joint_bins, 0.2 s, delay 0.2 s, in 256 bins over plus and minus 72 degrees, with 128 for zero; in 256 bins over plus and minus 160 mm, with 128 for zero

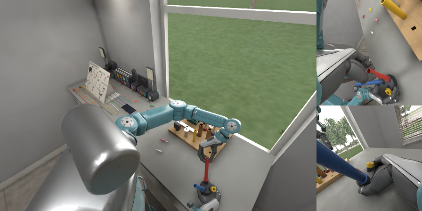R joints 55 15 -93 86 145 25 -14, 459 156 17, -3 93 -36, 100 4 0, 61, tips 15 8 124, 24 83 125, 7 84 125. L joints 82 45 -70 79 114 -114 -161, 455 246 146, 0 -51 -86, 97 -19 12, 9, tips 15 -33 124, 24 -56 125, 6 -58 126. Torso joints 274. Base. Camera 286 -167 863, -11 75 -65, 99 9 -6

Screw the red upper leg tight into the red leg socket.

128 128 128 128 128 128 128 122 128 128 128 128 128 128 128 128 128 128 128 128 128 128 128 128 56 128 132 128 128 124 128 128 123 128 128 128 128 128
